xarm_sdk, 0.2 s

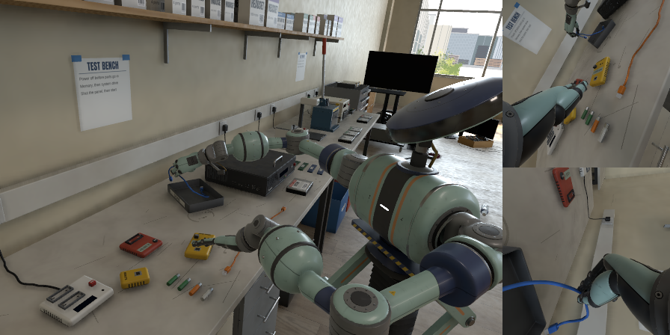R 568 -704 913, 34 -75 -57, 91 40 1, 0, tips 17 37 126, 25 51 126, 9 52 128, -10 43 55. L 528 -125 848, 35 4 -94, -35 93 -9, 30, tips 55 -104 74, 27 -143 97, 4 -153 102, -17 -145 97. Camera 734 639 1460, -32 -88 -35, -95 32 7
right.set_servo_cartesian([567.7, -704.4, 913.2, 178.9, 55.1, 113.0])
right.set_gripper_position(0)
right.move_thumb(17.2, 36.7, 125.7)
right.move_index(24.9, 50.9, 125.9)
right.move_middle(9.3, 52.2, 127.7)
right.move_ring(-10.2, 43.0, 55.5)
left.set_servo_cartesian([527.6, -125.2, 848.3, -174.3, 19.8, -157.3])
left.set_gripper_position(262)
left.move_thumb(55.1, -103.6, 74.4)
left.move_index(26.8, -143.2, 96.8)
left.move_middle(4.3, -153.2, 102.3)
left.move_ring(-17.3, -144.9, 97.5)

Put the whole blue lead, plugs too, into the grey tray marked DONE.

right.set_servo_cartesian([567.7, -704.4, 913.2, 178.9, 55.1, 112.9])
right.move_thumb(16.7, 60.0, 116.9)
right.move_index(21.2, 41.1, 121.9)
right.move_middle(5.7, 39.6, 120.8)
right.move_ring(-10.1, 42.2, 56.0)
left.set_servo_cartesian([527.4, -125.2, 848.4, -174.2, 19.8, -157.3])
left.set_gripper_position(266)
left.move_thumb(55.4, -103.9, 73.7)
left.move_index(27.0, -143.1, 96.5)
left.move_middle(4.7, -153.2, 102.5)
left.move_ring(-17.3, -145.0, 97.3)
